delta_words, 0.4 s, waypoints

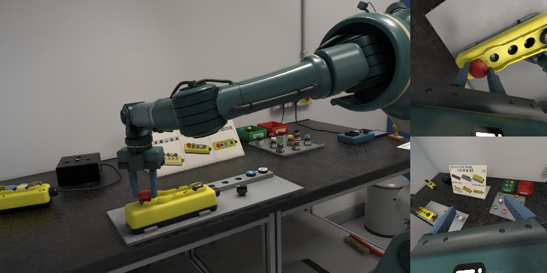R 454 24 1270, -78 44 44, 50 1 87, 110. L -182 355 860, 0 100 0, 99 0 -17, 40. Base. Camera 459, -2 24 97, 100 7 0

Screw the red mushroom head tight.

R right 0 L up 1 cw 47 close 5 B500500500
